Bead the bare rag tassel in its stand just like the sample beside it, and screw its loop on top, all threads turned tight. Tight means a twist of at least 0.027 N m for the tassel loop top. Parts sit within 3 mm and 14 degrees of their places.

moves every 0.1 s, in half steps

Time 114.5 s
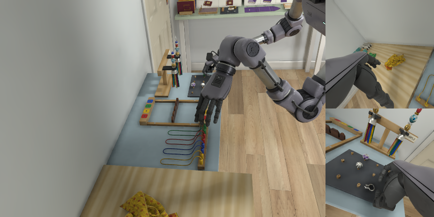C535 R547724640496598482404501527012t516527608i522563609m505543573r489540566l473538559e652657637 L522650455491600499561506579096t515512623i526395624m505394625r484394622l460398603e602657461

R501500518470466502500t499501500i500502500
R501500514478474500500
R498500509486486501500l500501500
R499500504494494499500
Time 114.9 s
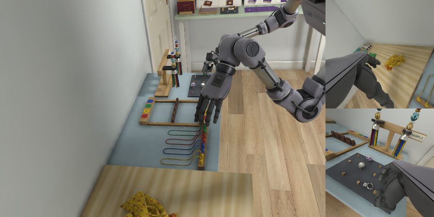C535 R547724642501594465400503507012t515528608i523565609m505544575r489541566l473537559e647648648 L522650455491600499561507579096t515512623i526395624m505394625r484394622l460398603e602657461

hold
hold
hold
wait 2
R498502490
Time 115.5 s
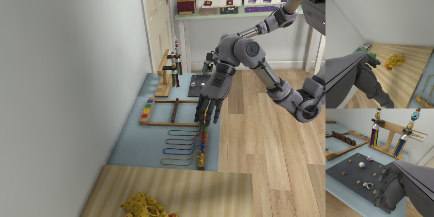C535 R547724642501594465400504507012t515528608i523565609m505544575r489541566l473538559e646648648 L522650455491600499561506579096t515512623i526395624m505394625r484394622l460398603e602657461

R498506478500502500500
R497512462
R495518452500502502500
R494520460
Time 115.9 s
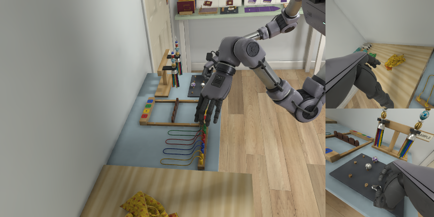C535 R546727634500594465400503508012t515528608i523565609m505544575r489541566l473538559e647653642 L522650455491600499561507579096t515512623i526395624m505394625r484394622l460398603e602657461

R497522476
R500522492
R500518498
R500512500
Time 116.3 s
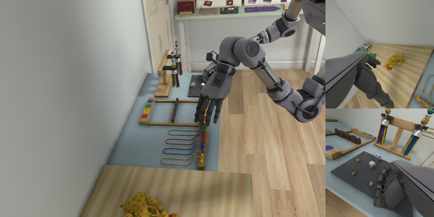C535 R546731632500594465400503508012t515528608i523565609m505544575r489541566l473538559e646657638 L522650455491600499561507579096t515512623i526395624m505394625r484394622l460398603e602657461

R500504500
Rt500500501
hold
Rt500501501i500499500
Rt500504501i499496501
hold
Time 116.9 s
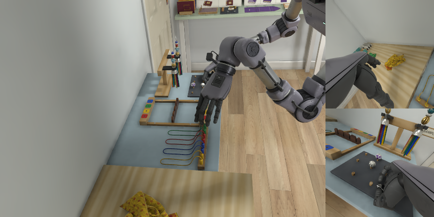C535 R546731632500594465400503508008t516530608i522562610m505544575r489541566l473538559e646657637 L522650455491600499561506579096t515512623i526395624m505394625r484394622l460398603e602657461

Rt500504500i500495500
Ri500494499
Rt500502500
Rt500502501i500495500
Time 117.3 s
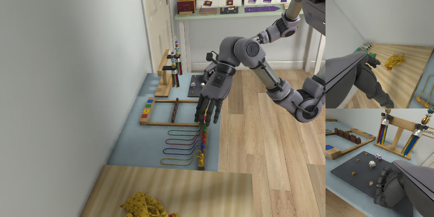C535 R546731632500594466400503508003t516532608i522557610m505544575r489541566l473538559e646657637 L522650455491600499561506579096t515512623i526395624m505394625r484394622l460398603e602657461

Rt500499500i500499499
Rt500502499i500497498m500500498r500500498l500500499
Rt500505498i499496497m500500497r500500497l500500497
Rm500500497
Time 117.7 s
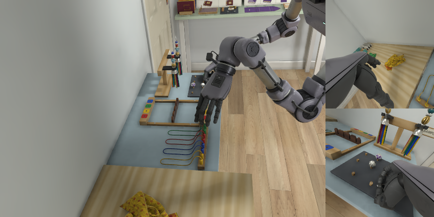C535 R546731632500594465400503508002t516533607i522556609m505544572r489541564l473538557e646657637 L522650455491600499561506579096t515512623i526395624m505394625r484394622l460398603e602657461

Rt500506499i499495498m500500497r500500497l500500498
Rt501504499m500500497r500500497l500500498
Rt501505499m500500497l500500498
Rt501506498i500494497m500500497r500500497l500500498
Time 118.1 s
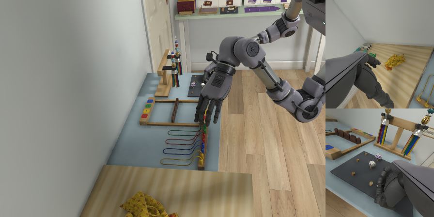C535 R546731632500594466400503508002t516533608i522555609m505544569r489541561l473538555e646657637 L522650455491600499561507579096t515512623i526395624m505394625r484394622l460398603e602657461

R500500500t501504499i500496498m500500497l500501498
R500494500i500495498m500500497r500501497l500501498
R500482500i500496498m500500497l500501498
R500464500t501502499i500498499m500501498
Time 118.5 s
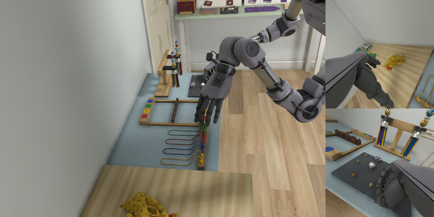C535 R546729632500594466400503508002t515533608i522555609m505544565r488541558l473539553e647656638 L522650455491600499561506579096t515512623i526395624m505394625r484394622l460398603e602657461

R502454502504502501500m500501500
R505460505521506504500m500500501r500500501l500500501
R508476509539512511500t500503499m500500502
R510490510554514514500i500497498
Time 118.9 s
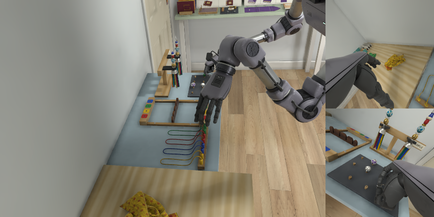C535 R547721635494599485401496514002t515533608i522556610m505544566r488542558l473539553e653655639 L522650455491600499561506579096t515512623i526395624m505394625r484394622l460398603e602657461

R511498514560514517500t501504499i500496498
R511502514562514515500m500500499l500500499
R511504516566512514500t501505498i500495498m500500498r500501499l500501499
R511506514567508512500t501506498i500495497m500500497r500501498l500501498
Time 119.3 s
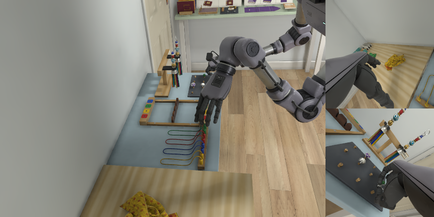C535 R549721639485596525403481517002t515533608i522555609m505544565r488542558l472539552e659664622 L522650455491600499561507579096t515512623i526395624m505394625r484394622l460398603e602657461

R511508516569504509500i500494497
R509508517568500505500
R509510517567498501500t501507497i499493497
R508510519567496497500t501506498i499494498
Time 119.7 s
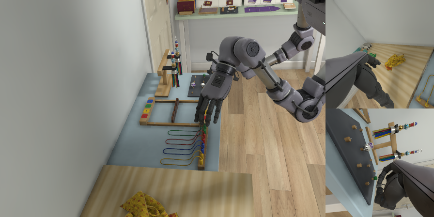C535 R551722645482568571405470504001t515533608i522555610m505544563r488543556l472540551e659667613 L522650455491600499561507579096t515512623i526395624m505394625r484394622l460398603e602657461

R510510520564492496500t501504498i499496498
R508514521560492495500t502503499i500497498m500500501r500500501l500500501
R508520519551492492500m500500502r500499502l500499502
R504526509529496494500m500500503
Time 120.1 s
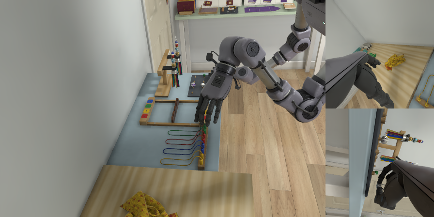C535 R553724650480535591404476488002t516533608i522555610m505544565r488542558l472539552e655668612 L522650455491600499561507579096t515512623i526395624m505394625r484394622l460398603e602657461

R501528504510498498500
R500522502r500500501
R500516502l500500501
hold
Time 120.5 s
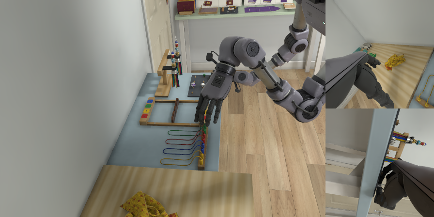C535 R553728650480534592404476487002t516533608i522555610m505544566r488542559l473539553e652669612 L522650455491600499561507579096t515512623i526395624m505394625r484394622l460398603e602657461

hold
hold
Rt500502499i500498499
Rt500499500i500499500
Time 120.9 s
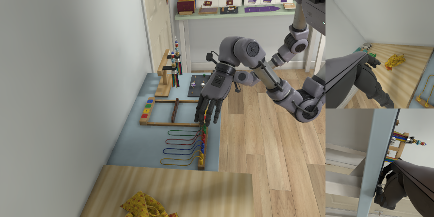C535 R553728650480534592404476487002t515533608i522555610m505544566r488542559l473539554e652669612 L522650455491600499561506579096t515512623i526395624m505394625r484394622l460398603e602657461

Ri500501500
hold
Rt500499500i500502500
Rt500498500
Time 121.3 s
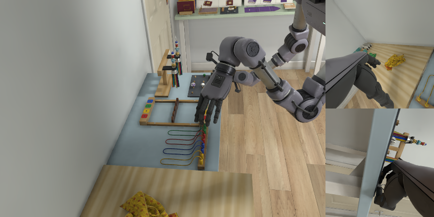C535 R553728650480534592404477487005t515531608i522557610m505544566r488542559l473539554e652669612 L522650455491600499561507579096t515512623i526395624m505394625r484394622l460398603e602657461

Rt500494501i500506500
Rt501492500i501508499m500499504r500499503l500499503
Rt501493500m500499505r500499505l500499504
Rm500500506r500499505l500499504
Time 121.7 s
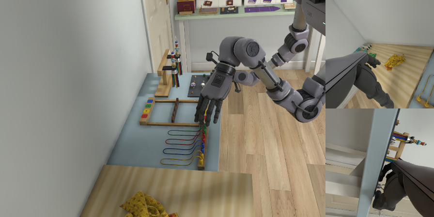C535 R553728650480534592404477487015t515524608i523565609m505543570r489541563l473538557e652669612 L522650455491600499561507579096t515512623i526395624m505394625r484394622l460398603e602657461

Rm500500504r500499504
Rl500500502
Rl500500501
Rt500500501m500500501
hold
R500498500
R500490500t501500500
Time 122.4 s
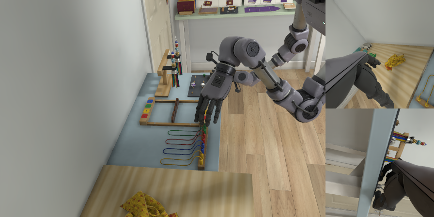C535 R553728650480534592404477487016t515524609i523565609m505543574r489540566l473538559e652669612 L522650455491600499561507579096t515512623i526395624m505394625r484394622l460398603e602657461

R500480500t501501500
R500470500t500502499
R498470500t500503500
R498476500
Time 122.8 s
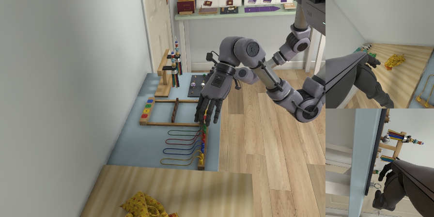C535 R553723650480534592404477487014t516526608i523565609m505543574r489540566l473538559e655668613 L522650455491600499561506579096t515512623i526395624m505394625r484394622l460398603e602657461

R500484498t500502500
hold
hold
hold
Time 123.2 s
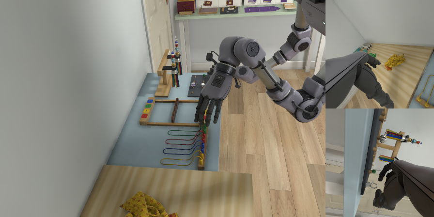C535 R553721650480534592404477487012t516528608i523565609m505543574r489540566l473538559e656668613 L522650455491600499561507579096t515512623i526395624m505394625r484394622l460398603e602657461

Rt500499501i500501502m500500501
Rt499494508i501509511m500501512
Rt499480515i502524516m500510532
Rt499467514i503533512m500539546
Rt501471507i502527503m500559536
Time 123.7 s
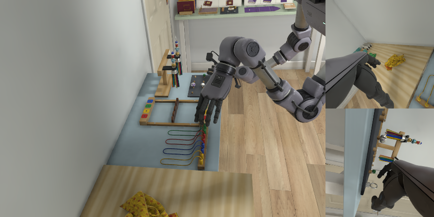C535 R553721650480534592404477487050t514508624i524591626m505555609r489540566l473538559e656668613 L522650455491600499561507579096t515512623i526395624m505394625r484394622l460398603e602657461

Rt501480499i501512499m500544517
Ri500505499m500525502
Rm500511500
hold
